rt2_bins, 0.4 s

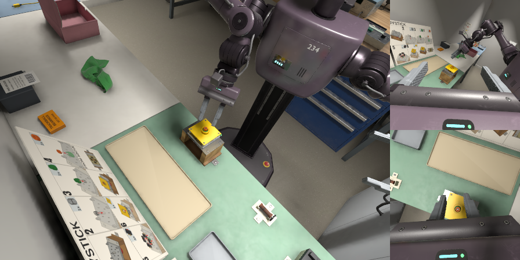R 486 -115 205, 46 8 -89, 17 -98 0, 34. L 432 287 344, 20 -98 -7, -94 -21 28, 110. Base. Camera 927 40 756, -55 -24 -80, -56 81 15

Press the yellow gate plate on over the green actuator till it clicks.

1 128 128 128 128 128 128 175 128 128 128 128 128 128 0 128 128 128
